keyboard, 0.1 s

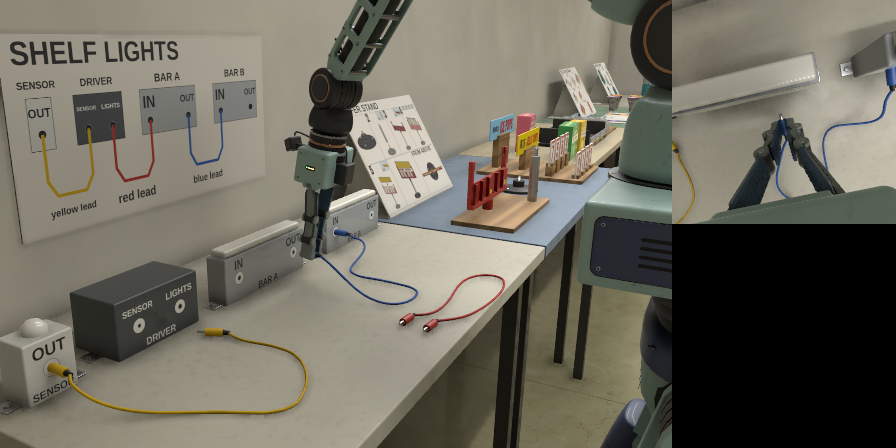R -44 352 1112, -16 99 7, 47 1 88, 11. Base. Camera 1200, 0 27 96, 100 0 0

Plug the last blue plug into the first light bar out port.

> a3 f4 w9 e1 x11
